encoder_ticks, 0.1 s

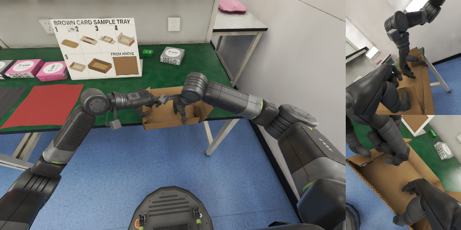R joints 72 32 -70 105 53 -87 52, 484 -84 31, -28 -7 -96, 93 25 -28, 77, tips 14 4 125, 21 89 127, 4 101 124, -12 95 122, -27 96 107. L joints 42 30 -33 111 69 -61 -21, 487 34 89, 16 -36 -92, -38 84 -40, 19, tips 16 -23 106, 17 -71 108, 6 -44 74, -10 -40 66, -22 -39 60. Torso joints 187. Base. Head -6 46. Camera 147 -7 529, 57 -7 -82, -10 -99 2
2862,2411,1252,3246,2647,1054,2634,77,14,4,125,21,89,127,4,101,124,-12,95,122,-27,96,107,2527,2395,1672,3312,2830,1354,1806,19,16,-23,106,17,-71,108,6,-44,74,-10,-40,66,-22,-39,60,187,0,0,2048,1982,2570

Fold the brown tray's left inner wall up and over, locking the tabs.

2857,2406,1247,3228,2662,1050,2627,60,15,14,125,21,89,126,4,96,126,-12,93,122,-27,95,108,2535,2385,1658,3304,2815,1345,1818,18,18,-25,106,16,-71,108,6,-44,74,-10,-40,66,-21,-39,60,186,0,0,2048,1981,2570
